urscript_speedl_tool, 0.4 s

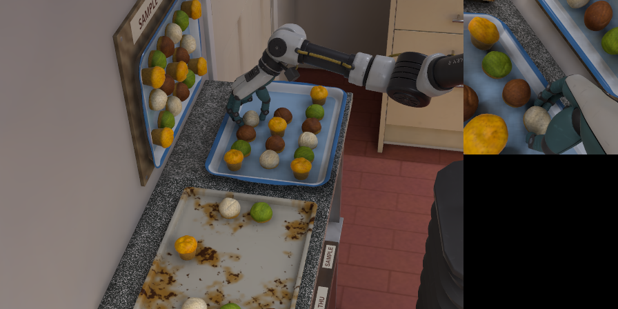R -20 1090 1440, 0 100 0, -98 0 -20, 39, tips 14 18 124, 23 72 126, 6 72 126, -10 42 59, -22 40 53. Base. Camera 1112, -4 64 77, 100 6 0

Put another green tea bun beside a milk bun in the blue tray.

speedl(in_tool([0.024, 0.004, -0.117, 0.00, 0.00, 0.00]), a=5)
rq_move(104)
set_thumb([0.000, -0.016, 0.000])
set_index([0.000, 0.021, 0.000])
set_middle([0.000, 0.024, 0.000])
set_ring([0.000, 0.001, 0.007])
set_little([-0.001, 0.000, 0.008])
set_base([0.000, 0.000, 0.000])
